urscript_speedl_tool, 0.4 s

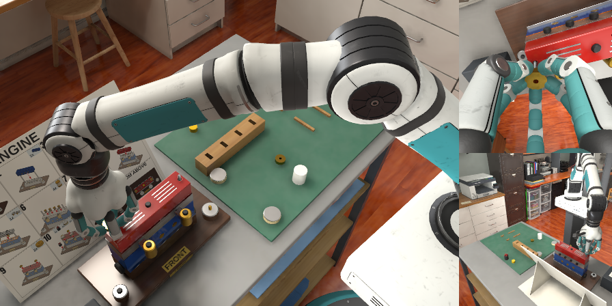R -216 737 425, 0 100 0, 92 0 -39, 22, tips 0 -18 146, 17 -6 146, 11 15 146, -12 16 146, -17 -6 146. Base. Camera 951, 1 78 63, 100 -1 0

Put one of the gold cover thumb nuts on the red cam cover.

speedl(in_tool([-0.001, 0.001, 0.006, -0.01, 0.00, -0.02]), a=5)
rq_move(244)
set_thumb([0.000, 0.000, 0.000])
set_index([0.000, 0.000, 0.000])
set_middle([0.000, 0.000, 0.000])
set_ring([0.000, 0.000, 0.000])
set_little([0.000, 0.000, 0.000])
set_base([0.000, 0.000, 0.000])
